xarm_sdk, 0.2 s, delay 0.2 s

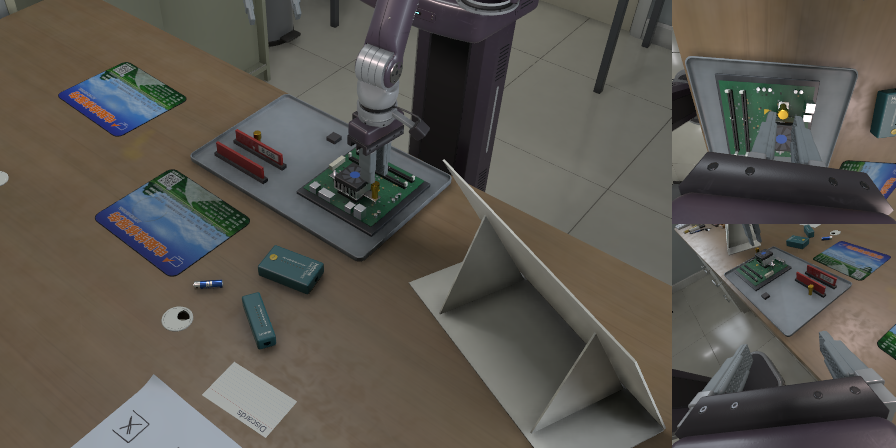R 275 -221 157, 40 70 -59, 88 -48 2, 94. L 461 263 99, 0 1 -100, 100 -3 0, 23. Base. Camera 1269 980 1002, -51 -51 -69, -71 70 0
right.set_servo_cartesian([274.5, -221.1, 156.9, 178.0, -53.9, 62.9])
right.set_gripper_position(850)
left.set_servo_cartesian([460.6, 263.2, 99.1, 179.8, -0.3, 88.4])
left.set_gripper_position(210)
base.move(0.0, 0.0, 0.0)

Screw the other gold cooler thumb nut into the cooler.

right.set_servo_cartesian([274.8, -221.3, 156.7, 177.9, -54.0, 63.0])
left.set_servo_cartesian([468.0, 189.4, 104.3, 179.9, -0.2, 110.6])
left.set_gripper_position(237)
